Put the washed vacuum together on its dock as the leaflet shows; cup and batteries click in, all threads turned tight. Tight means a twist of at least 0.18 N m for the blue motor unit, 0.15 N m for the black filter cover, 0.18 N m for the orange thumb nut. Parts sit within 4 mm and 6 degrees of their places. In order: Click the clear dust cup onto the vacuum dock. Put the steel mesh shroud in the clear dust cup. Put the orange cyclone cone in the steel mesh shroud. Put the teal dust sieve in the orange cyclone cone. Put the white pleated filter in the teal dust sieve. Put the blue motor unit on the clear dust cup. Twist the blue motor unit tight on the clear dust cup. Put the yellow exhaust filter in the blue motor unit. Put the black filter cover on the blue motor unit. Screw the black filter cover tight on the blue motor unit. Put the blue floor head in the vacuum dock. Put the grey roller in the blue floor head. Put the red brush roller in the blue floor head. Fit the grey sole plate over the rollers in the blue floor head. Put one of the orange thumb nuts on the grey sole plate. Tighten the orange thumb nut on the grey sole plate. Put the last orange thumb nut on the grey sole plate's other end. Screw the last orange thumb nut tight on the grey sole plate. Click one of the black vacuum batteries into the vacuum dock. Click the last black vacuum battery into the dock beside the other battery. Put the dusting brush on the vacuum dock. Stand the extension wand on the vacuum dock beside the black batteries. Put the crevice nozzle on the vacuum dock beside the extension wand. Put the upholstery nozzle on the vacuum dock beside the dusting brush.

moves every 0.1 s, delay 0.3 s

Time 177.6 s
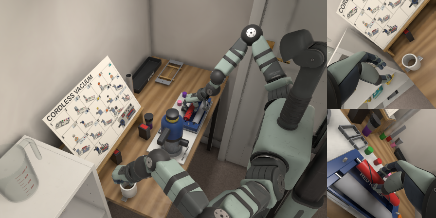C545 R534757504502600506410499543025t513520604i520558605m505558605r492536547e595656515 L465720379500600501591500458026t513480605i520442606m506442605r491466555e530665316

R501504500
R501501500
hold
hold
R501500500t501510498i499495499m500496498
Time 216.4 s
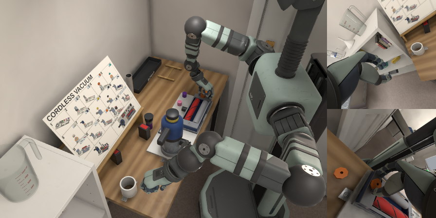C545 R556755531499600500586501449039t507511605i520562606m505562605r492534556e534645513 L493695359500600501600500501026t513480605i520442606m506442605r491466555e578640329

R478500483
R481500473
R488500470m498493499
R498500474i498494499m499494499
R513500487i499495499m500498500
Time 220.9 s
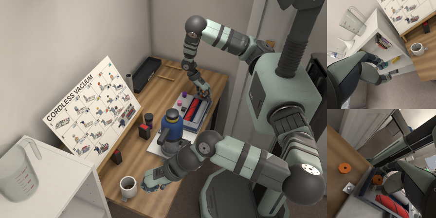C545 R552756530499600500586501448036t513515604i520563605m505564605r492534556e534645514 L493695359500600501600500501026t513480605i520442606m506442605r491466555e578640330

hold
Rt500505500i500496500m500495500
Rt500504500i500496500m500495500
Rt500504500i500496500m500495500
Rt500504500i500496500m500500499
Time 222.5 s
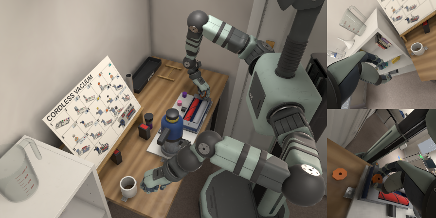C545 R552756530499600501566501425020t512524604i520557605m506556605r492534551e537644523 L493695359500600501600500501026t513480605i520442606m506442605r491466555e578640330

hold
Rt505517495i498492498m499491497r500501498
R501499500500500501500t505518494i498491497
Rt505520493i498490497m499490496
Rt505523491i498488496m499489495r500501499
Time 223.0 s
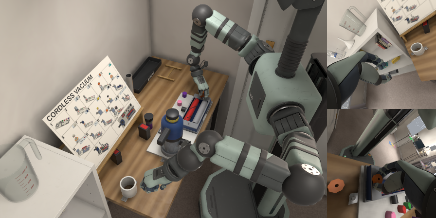C545 R552756530500600501545501411019t511524604i521557605m506556605r492534549e543643533 L493695359500600501600500501026t513480605i520442606m506442605r491466555e578640330

hold
Rt505524491i498487496m500488496
hold
hold
hold
R501499501500508500500
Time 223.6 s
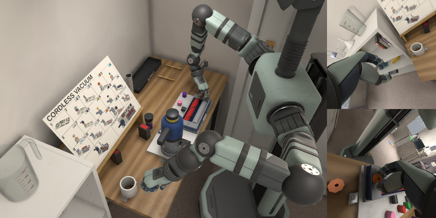C545 R552756530499600501545501411018t513524604i521557605m504554604r492536547e543642533 L493695359500600500600500501026t513480605i520442606m506442605r491466555e578640330

R501499501500518500500
R501499501500528500500
R501499500500535500500
R501499500500538500500
R501499500501537500500
R500499500501530500500
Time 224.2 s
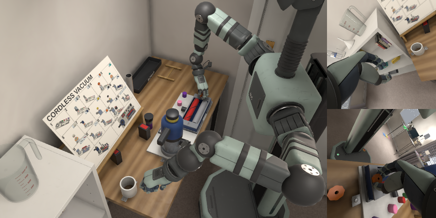C545 R552756530499600501522501402018t513524604i521557605m505554605r492536547e548642540 L492695359500600501600500501026t513480605i520442606m506442605r491466555e578640329

R500499500500522500500
R500499500500512500500
Rt508524491
hold
hold
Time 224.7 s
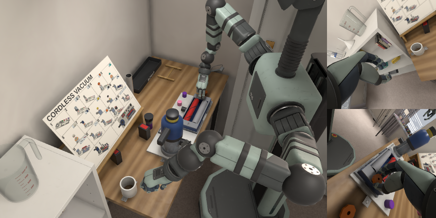C545 R552756531500600501463501407018t510524604i521556605m505554605r492536547e560641552 L493695359500600501600500501026t513480605i520442606m506442605r491466555e578640330

R501499500500511500500
R501499500500522500500t509524490i497487496
R501499500500526500500
R501499500500524500500
R501499500501515500500
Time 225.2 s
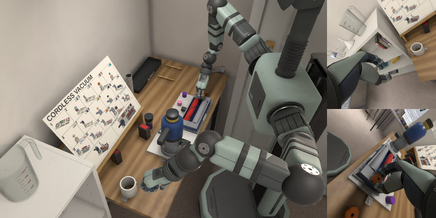C545 R552756531501600501450501413018t510524604i521555605m505554605r492536547e561641553 L492695359500600500600500501026t513480605i520442606m506442605r491466555e577640330

Rt511524491
hold
hold
Rt510519494i497490497m499491497
Rt503507499i499497499m500497499
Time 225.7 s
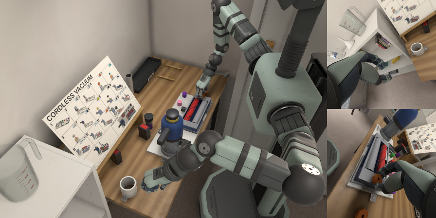C545 R552756531501600501429501430018t509525604i521555605m506554605r492536547e566642557 L493695359500600500600500501026t513480605i520442606m506442605r491466555e578640330

Rt500499500i500501500m500501500
hold
Ri500501500m500501500
Rt501500500i500501500m500501500
Rt501498500i500503500m500503500
Rt502493500i500507500m500506500r500499502
Rt503490500i499509500m500508500r500499504
Rt502493500i499506500r500499504
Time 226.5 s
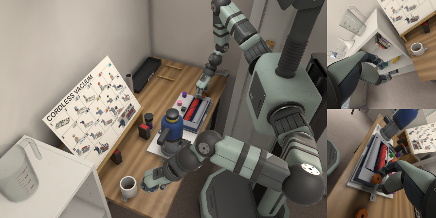C545 R552756531501600501428502430022t509522604i521558605m506556606r492536547e566641557 L493695360500600500600500501026t513480605i520442606m506442605r491466555e578640330

Rt502497500i499502500r500499505
Ri500499500r500499504
R501499500t501499500i500500501m500502499r500499504
R501493500i500501500
R500486500500500499500m500501500e501485493
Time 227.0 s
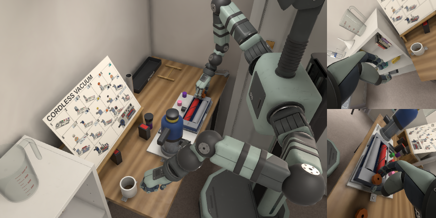C545 R552756531501600501428502430039t512514604i520566605m506564606r492534551e566641557 L493695359500600501600500501026t513480605i520442606m506442605r491466555e578640330

R500484499500500498500
R501485499500500498500
R501491500
R501496500i500499500
hold
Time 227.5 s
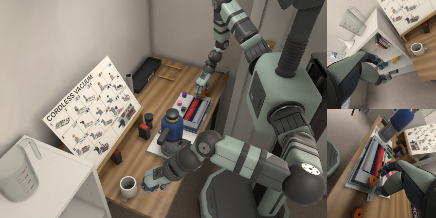C545 R552750531503600501428503430041t513513604i520566605m506566605r492533555e566636554 L493695359500600500600500501026t513480605i520442606m506442605r491466555e578640330

hold
R503495506500498500500t500499500i500501500m500501500
R505491513500495500500
R508493521500492501500
R512499527500489501500
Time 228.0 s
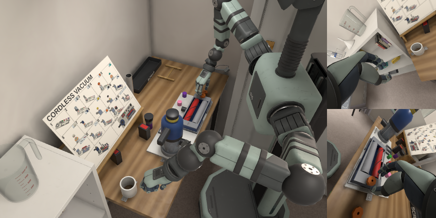C545 R552749531503600501428503430040t513513604i520565605m506566605r492533555e566634552 L493695360500600500600500501026t513480605i520442606m506442605r491466555e578640330

R513507530499487502500
R513516529499486502500
R511524523499486501500
R506528514500488501500
R503526507500492501500
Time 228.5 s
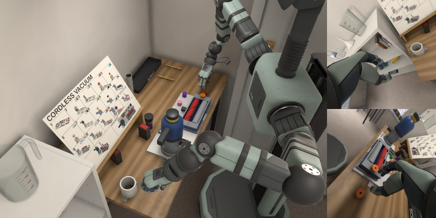C545 R557748544501600501443501418042t512512604i520566605m506567605r492533555e569634554 L493695359500600501600500501026t513480605i520442606m506442605r491466555e578640330

R502520502500495501500
R501511500
hold
hold
hold
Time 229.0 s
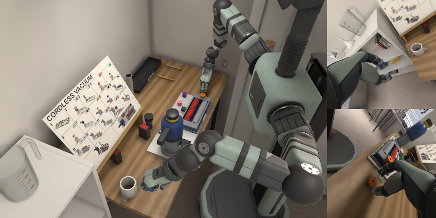C545 R559761550499600500458500409042t512512604i520566605m506567605r492533555e569647561 L493695360500600500600500501026t513480605i520442606m506442605r491466555e577640330

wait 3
R501499499500499500500
hold
hold
R501505500t500502500i500498500m500498500
R501511500501501500500t500504500
R501513500t501508499i500496500m500496499r500501498
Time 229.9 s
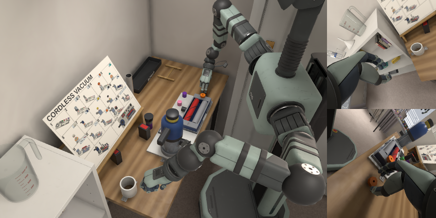C545 R559762550499600501459500409042t512512604i520566605m506567605r492533555e569648561 L493695360500600500600500501026t513480605i520442606m506442605r491466555e578640330

R501512501t500502500i500499500m500499500r500501500
R501507500t500498500r500500501
Ri500501500
hold
Rt500501500i500498500m500498500
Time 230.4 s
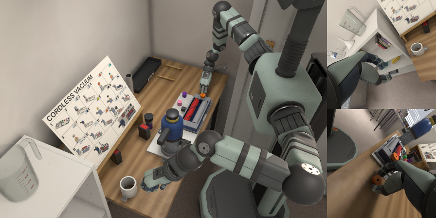C545 R559767550499600501458501409033t513517604i520564605m506564605r492534554e570653563 L493695360500600500600500501026t513480605i520442606m506442605r491466555e578640330

Rt500505500i500495500m500495500
hold
Rt500504500i500495500m500495500
Rt500504500i500495500m500495500
Ri500495500m500495500
Rt500503500i500495500m500495500
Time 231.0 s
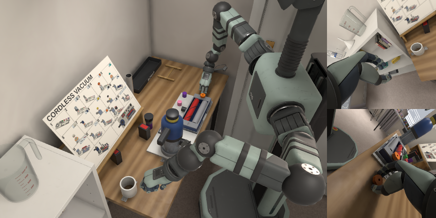C545 R559767550499600501458501409030t513517604i520560605m506560605r492534556e570653563 L493695360500600500600500501026t513480605i520442606m506442605r491466555e578640330

Rt500499500i500495500m500499500
Ri500495500
Rt500504499i500499499m500498499r500500499
Rt501510498i499499499m499495498r500500498
Rr500500497
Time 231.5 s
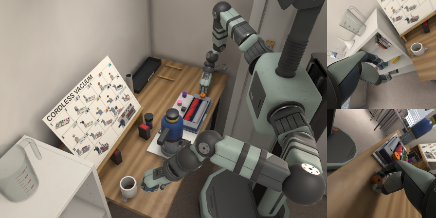C545 R559767550499600501458501409023t513519604i520554605m506555606r492534556e570653563 L493695360500600500600500501026t513480605i520442606m506442605r491466555e577640330

Ri499497499
Rt501509498r500500498
Ri500496499m500495498r500500498
Rt500509498r500500498
Rr500500498
